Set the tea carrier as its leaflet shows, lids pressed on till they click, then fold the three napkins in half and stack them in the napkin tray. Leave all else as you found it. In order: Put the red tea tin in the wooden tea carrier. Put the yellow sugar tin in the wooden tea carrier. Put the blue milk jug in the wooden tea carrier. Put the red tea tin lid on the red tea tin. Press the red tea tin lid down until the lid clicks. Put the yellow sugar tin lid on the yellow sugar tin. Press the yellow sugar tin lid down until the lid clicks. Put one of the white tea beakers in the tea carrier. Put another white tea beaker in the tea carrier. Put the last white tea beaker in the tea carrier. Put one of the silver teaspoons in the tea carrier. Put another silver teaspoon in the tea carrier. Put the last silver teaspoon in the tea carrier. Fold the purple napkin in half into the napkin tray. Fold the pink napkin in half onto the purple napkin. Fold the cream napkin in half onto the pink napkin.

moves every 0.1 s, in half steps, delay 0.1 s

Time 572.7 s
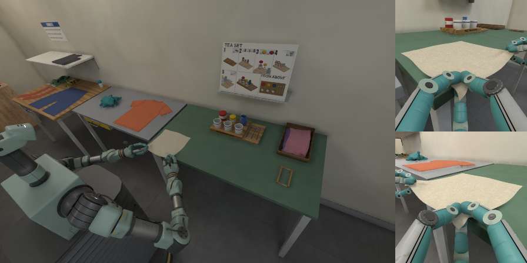C542 R420718440474503597582553521000t500494648i506503649m492505649e446706314 L375718466597503524522447418000t500506649i505497647m491493648e251707430

R502458505480496512500 L504458506481504510500
R502452507478498513500e528468517 L503452508478504513500
R503446510475498514500e528466522 L505446510476502517500
R504444512473498515500 L508442514474502518500
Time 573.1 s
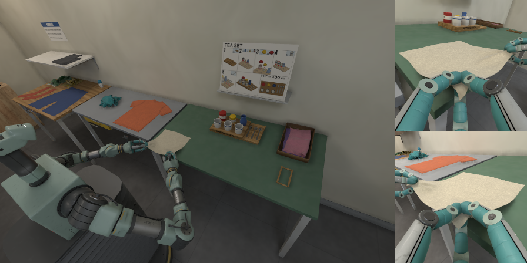C542 R420711441472512595578561515000t500494648i506503649m492505649e451700316 L375711468597512521524439424000t500506649i505497647m491493648e251702435

R506442513472500517500 L509440514473500520500
R505442515470502516500 L509440514471500519500
R507442516469502518500 L509442516470498521500
R506440517469502518500 L508442518470498521500
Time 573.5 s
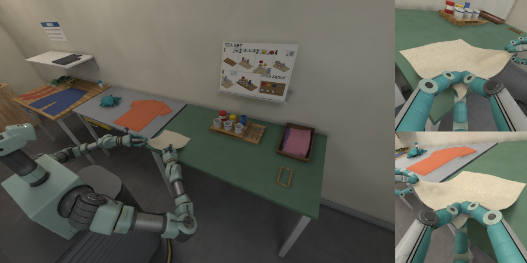C542 R421702444470526592572570504000t500494648i506503649m492505649e456694321 L377702471595526517531431435000t500506649i505497647m491493648e253695442

R506442517469504518500 L507442520470496521500
R503442514469506518500 L509442521472496521500
R501440513469508518500 L509440521472498523500
R498438510471508519500 L509438521473500524500
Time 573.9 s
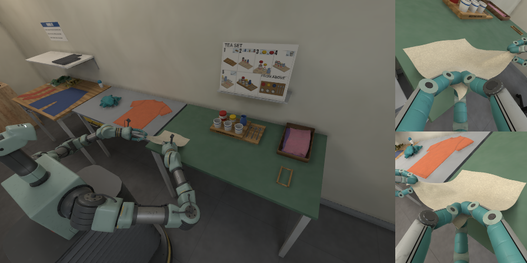C542 R423693447469539587563576488000t500494648i506503649m492505649e460686329 L379694474590540514541425448000t500506649i505497647m491493648e257686450

R497438507471510519500 L509436521475500525500
R494438504472510517500 L507436520479500526500
R491440505472512517500 L507436520482500529500
R490442505473512515500 L505440521483500532500
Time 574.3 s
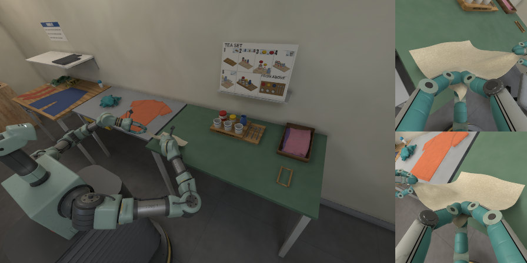C542 R422683448469550581554579471000t500494648i507503649m492505649e463678337 L380684478583555507553425459000t500506649i505497647m491493648e264674458

R488446504475514514500 L505442521487500534500
R485448505476514512500 L503446519489500534500
R485448505476514512500 L503446519491500535500
R484448507477514510500 L502446518492498536500
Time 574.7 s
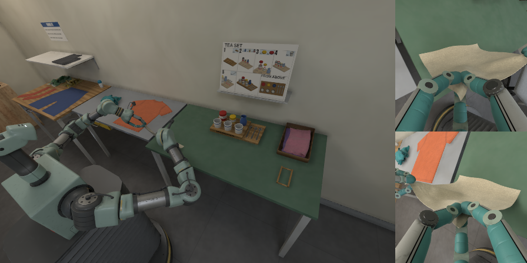C542 R420675449471559575544578455000t500494648i507503649m492506649e464669345 L380675482571571502567434465000t500506649i505497647m491493648e274659464

R483448506476516512500 L502446518496498537500
R481450505476516512500 L500446517501498537500
R481448505476518512500 L500446517503498536500m518513488
R478446506478518513500 L498444516508496535500
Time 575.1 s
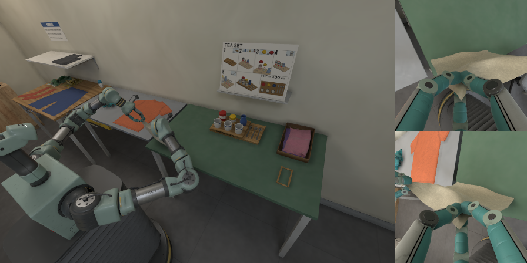C542 R418667451473568568534573441000t500494648i507503649m492506649e463660354 L380667486554584500580449467000t500506649i505497647m492493648e284643466

R474442505477520515500 L496442516512496535500
R471442504477520515500 L497440514515500534500
R468442500479520515500 L495442513517504533500
R464446499481520516500 L495444513518506531500
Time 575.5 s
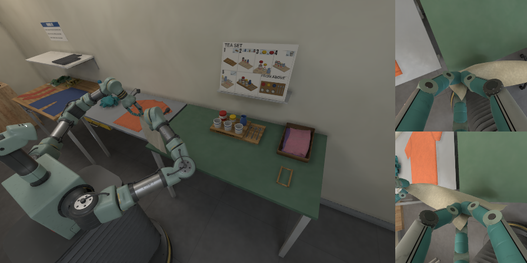C542 R414658451474574562520566428000t500494648i507503649m492506649e460650362 L380658489535593507589469466000t500506649i505497647m492493648e294627464

R465450497483520515500 L494448510518508531500
R464454494483520515500 L494452510519510529500
R464456494486518514500 L494456509517512528500
R462458494489518513500 L494460509517512528500
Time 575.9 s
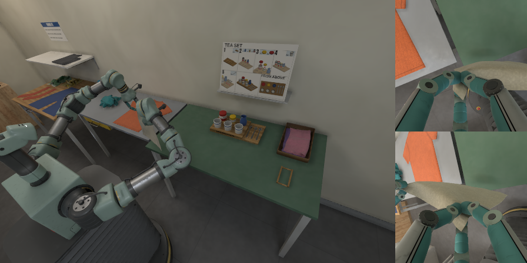C542 R408650451475578557505560420000t500494648i507503649m492506649e457641368 L378649492519597515590489459000t500506649i505497647m492493648e303614460

R464462492489516511500 L493464506516512526500
R467468491490516509500 L494468504515512523500
R471472493493514508500 L493472502514512520500
R474478494495512507500 L493476502511510517500
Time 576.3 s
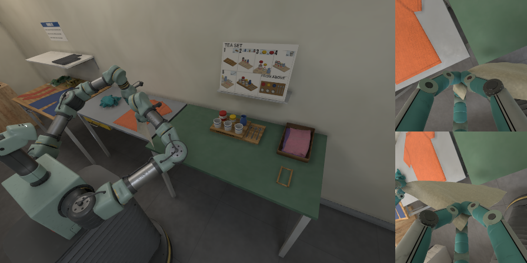C542 R402644450475580554493554416000t500494648i507503649m492506649e454636372 L377644493506597523587506452000t500506649i505497647m492493648e310606455

R476480495495510507500 L493480502509510514500
R481482495496508505500 L496484500508508512500
R484486496496506505500 L496488500507506509500
R489490496
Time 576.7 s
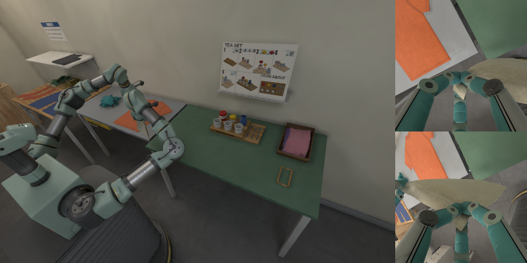C542 R398641449475581553486552415000t500494648i507503649m492506649e452633375 L376641494499596528584517448000t500506649i505497647m492493648e313601452

hold
hold
L499498497
hold
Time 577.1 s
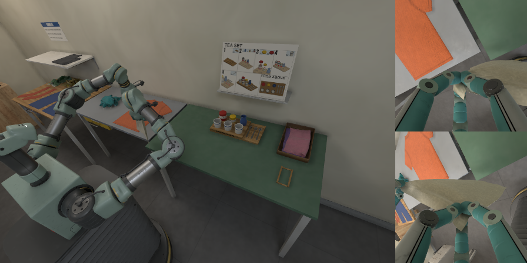C542 R397640449475581553485551415000t500494648i507503649m492506649e451632375 L376640494497596529583518447000t500506649i505497647m492493648e314601451

hold
hold
hold
hold
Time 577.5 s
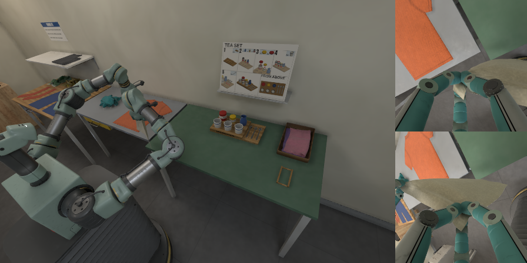C542 R397640449475581553485551415000t500494648i507503649m492506649e451632375 L376640494497596529583518447000t500506649i505497647m492493648e314601451

hold
hold
hold
hold
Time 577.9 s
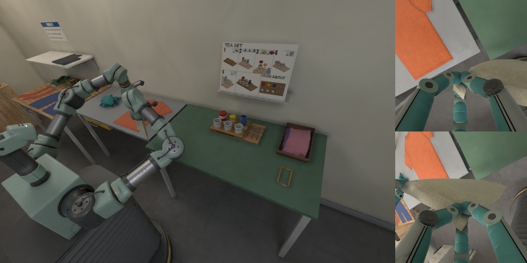C542 R397640449475581553485551415000t500494648i507503649m492506649e451632375 L376640494497596529583518447000t500506649i505497647m492493648e314601451

hold
hold
B501499499
B504496496
R501498498 B510492491
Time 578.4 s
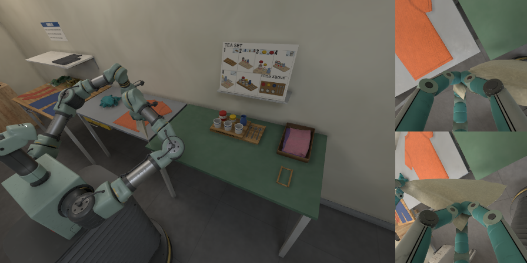C542 R398640449475581553485551415000t500494648i507503649m492506649e451632375 L376640494497596529583518447000t500506649i505497647m492493648e314601451

B516487486
L507500498 B521482481
B526478476
B531474472
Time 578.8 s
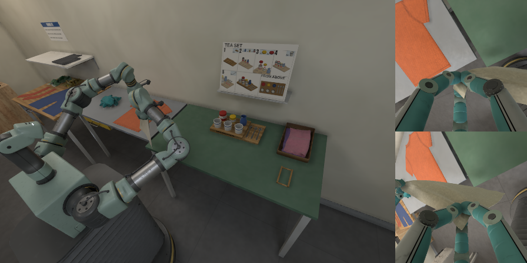C542 R409640449477581554482551416000t500494648i507503649m492506649e460632373 L389640495499596529581518444000t500506649i505497647m492493648e326601454

B535470468
B538466464
B542462460
B545459458
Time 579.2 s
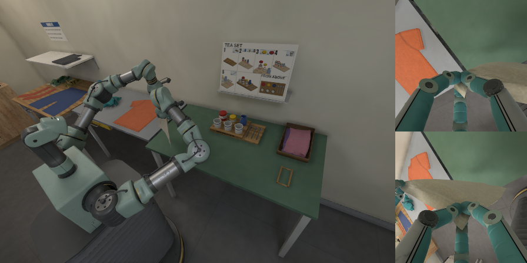C542 R437640447482581556474551418000t500494648i507503649m492506649e481632366 L422640494501596529575518437000t500506649i505497647m492493648e355601459

B548457455
B550456453
B551454452
B552453451
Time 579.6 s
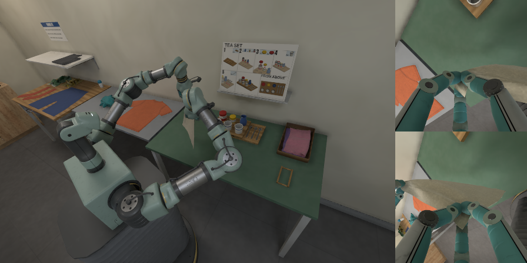C542 R477640439490581558463551422000t500494648i507503649m492506649e509632353 L468640488505596529566518427000t500506649i505497647m492493648e397601462

B552452450
B552453450
B552454452
B551455453
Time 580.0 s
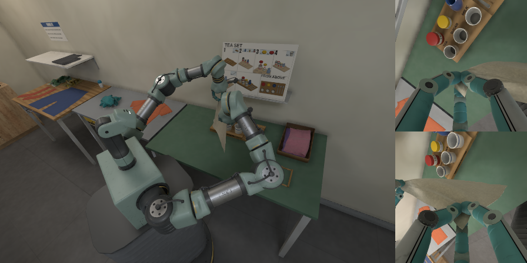C542 R519640424498581558452551428000t500494648i507503649m492506649e539632334 L518640473509596528555518418000t500506649i505497647m492493648e443601459

B549456454
B546458456
B543461459
B540465463
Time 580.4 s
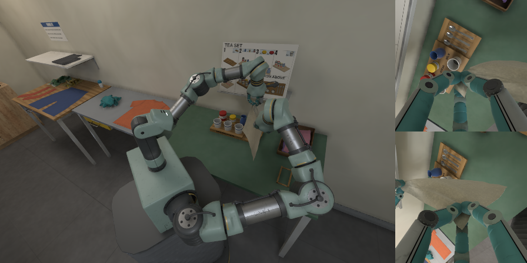C542 R557641404506581558443551436000t500494648i507503649m492506649e563632313 L562640454513596526543518412000t500506649i505497647m492493648e486600449

B536468466
B532472470
B528476474
B523481479
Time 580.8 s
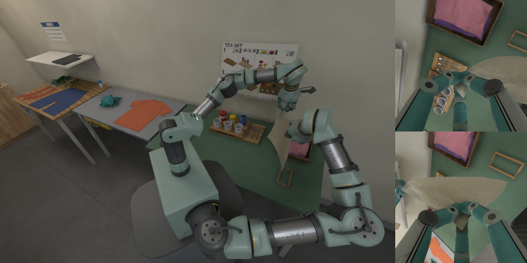C542 R582640386512581557436551442000t500494648i507503649m492506649e580632295 L593640435516596525534519408000t500506649i505497647m492493648e516600439

B518485484
B512489489
B507494494
hold
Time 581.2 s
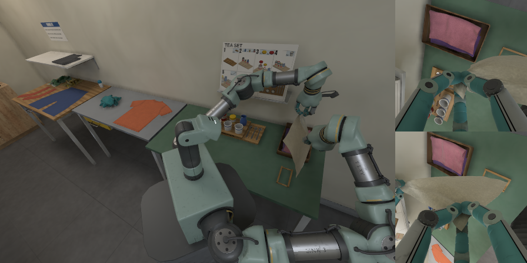C542 R595641376515581557433551445000t500494648i507502649m492506649e587632286 L608640424517596524529519406000t500506649i505497647m492493648e531600432

hold
hold
hold
hold
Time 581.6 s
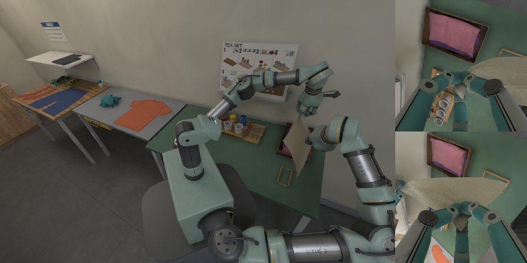C542 R595640376515581557433551445000t500494648i507502649m492506649e588632285 L608640424517596524529518406000t500506649i505497647m492493648e532600432

hold
hold
hold
hold
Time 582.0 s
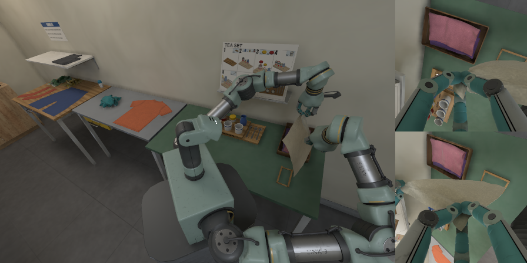C542 R595641376515581557433551445000t500494648i507502649m492506649e588632285 L608640424517596524529518406000t500506649i505497647m492493648e533601431

hold
R498498499
hold
hold
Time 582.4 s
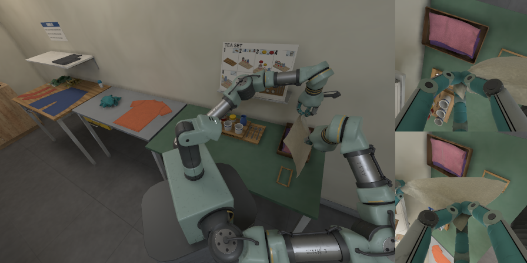C542 R595640376515581557433551445000t500494648i507502649m492506649e588632285 L608640424517596524529518406000t500506649i505497647m492493648e533601431

hold
hold
hold
hold
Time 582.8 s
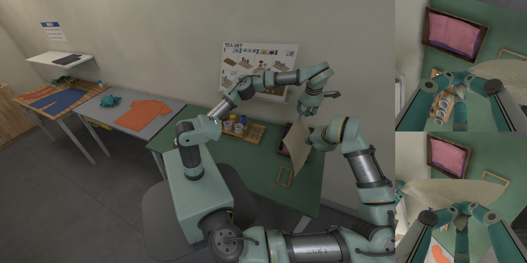C542 R595640376515581557433551445000t500494648i507502649m492506649e588632285 L608640424517596524529518406000t500506649i505497647m492493648e533601431

hold
hold
hold
hold
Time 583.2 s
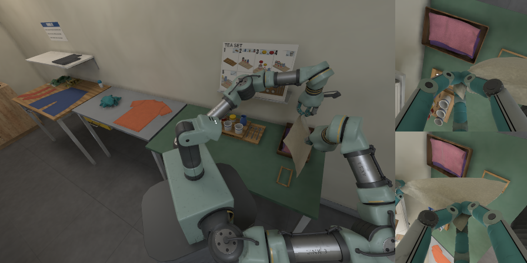C542 R595640376515581557433551445000t500494648i507502649m492506649e588632285 L608640424517596524529518406000t500506649i505497647m492493648e533601431

hold
hold
hold
hold
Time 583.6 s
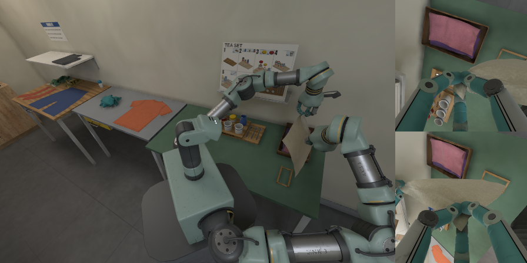C542 R595640376515581557433551445000t500494648i507502649m492506649e588632285 L608640424517596524529518406000t500506649i505497647m492493648e533601431

hold
hold
R500498506500502500500 L500498506501502498500
R500498515499504502500 L504498512503502497500
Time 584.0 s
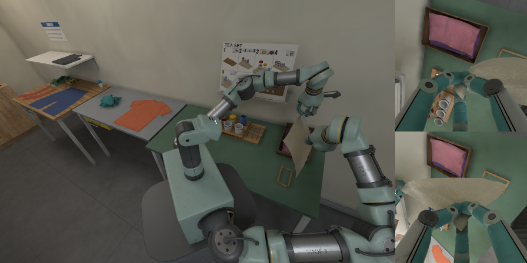C542 R595640376515581557433551445000t500494648i507502649m492506649e588632285 L608640424517596524529518406000t500506649i505497647m492493648e533601431

R503498525501506503500 L508500523507504494500
R505498532501508503500 L511500528507506492500
R507498537501510503500 L513500533508508490500
R507498542500512504500 L515500538510508491500
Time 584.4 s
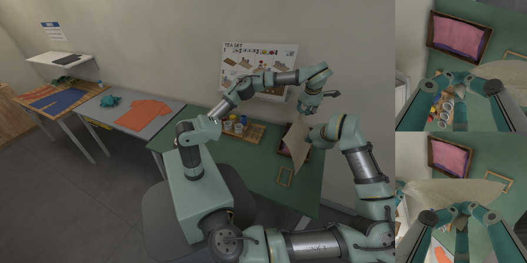C542 R596641379516581556431550448000t500494648i507502649m492506649e588632288 L610640427520594526527520406000t500506649i505497647m492493648e532601433

R510500547502514505500 L517500543513508490500
R511502554502514505500 L522502549514510491500
R513502559504514506500 L525502553515512489500
R514502563504514506500 L527504558517512489500
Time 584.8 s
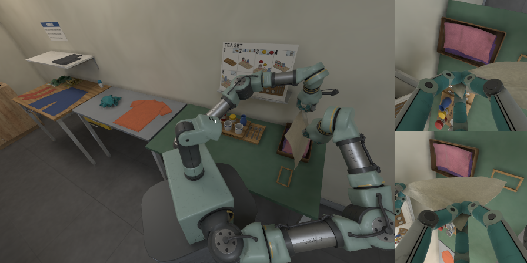C542 R598641387518581556426548453000t500494648i507502649m492506649e587631296 L613641434527591531524525406000t500506649i505497647m492493648e531603436

R515504566504514506500 L526506560519512490500
R514506568504514506500 L527508558519510490500
R515506566506512507500 L527506558521510491500
R515508566506512507500 L527508558520512493500
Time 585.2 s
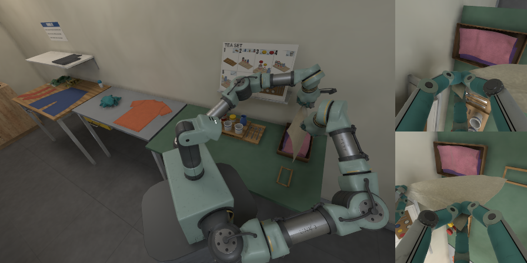C542 R601642399519581556420546460000t500494648i507502649m492506649e586630306 L619642445534586538519534408000t500506649i505497647m492493648e531605439

R514508563506510507500 L527508558521512495500
R513510565508510507500 L527510558520512497500
R513510565508508507500 L527510558520510497500
R514512563510508506500 L528514556520510497500
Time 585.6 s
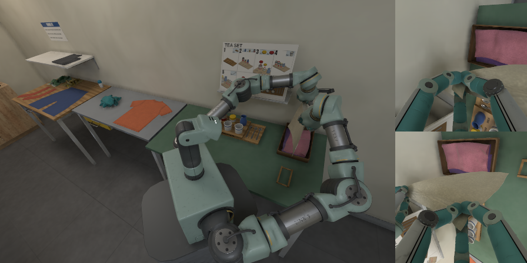C542 R604644411519580557416543467000t500494648i507502649m493506649e583631316 L624644455539580545514544411000t500506649i505497647m492493648e532609440

R513514559511506504500 L525518551520508499500
R511518554514504503500 L524518548522508500500
R510520547514504503500 L521520540521506502500
R508520540514502503500 L518520537521504502500
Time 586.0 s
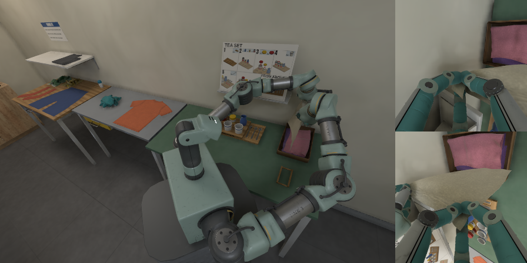C542 R607647422518577561414542473000t500494648i507502649m493506649e580634325 L629647465542574552509554416000t500506649i505497647m492493648e534613440

R506518534514502503500 L514518529518504503500
R506516528514500503500e491534529 L511516526516504502500
R504514523512500503500 L509512521512502503500
R502510518507500503500 L507510516510502502500
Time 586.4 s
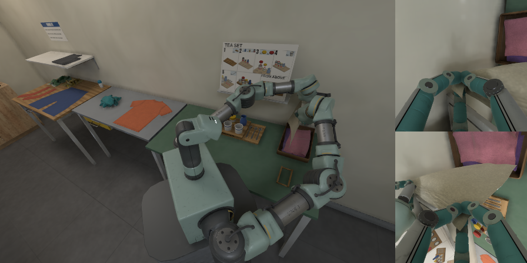C542 R608650429517572567412542477000t500494648i507502649m493506649e579639330 L632650472542569559506563422000t500506649i505497647m492493648e536617438

R501506509 L503506508
L499500502
hold
R497496497503500499500
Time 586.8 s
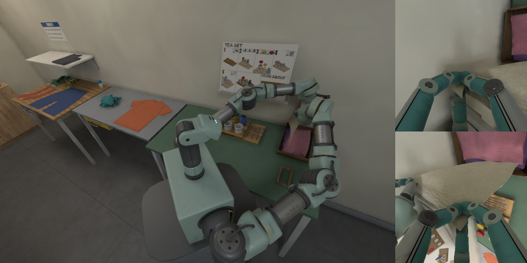C542 R609652432516570569412542478000t500494648i507502649m493506649e578642332 L634652474542567561505566425000t500506649i505497647m492493648e538619437

hold
hold
hold
hold
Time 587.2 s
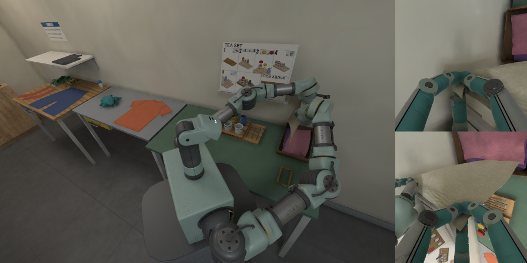C542 R609652432517570570412542479000t500494648i507502649m493506649e578642331 L634652474542567561505566425000t500506649i505497647m492493648e538619437

L495498496
R496496494 L494496493
R497494492
hold
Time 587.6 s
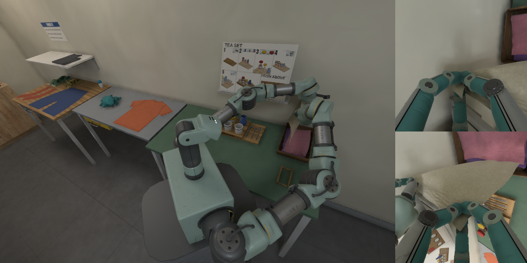C542 R609652432517570570412542479000t500494648i507502649m493506649e578642331 L634652474542567561505566425000t500506649i505497647m492493648e538619437

R498496495
hold
hold
hold
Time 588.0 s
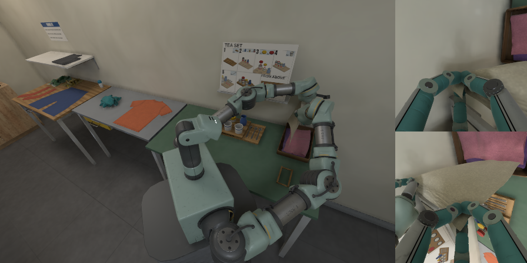C542 R609652432517570570412542479000t500494648i507502649m493506649e578642331 L634652474542567561505566425000t500506649i505497647m492493648e537619437

hold
R494504498501500503500 L498504495504500501500
R489510500503500503500 L500512494505502504500
R487518501505502504500 L502520490507504505500
R487524501506502502500 L504524491507504505500
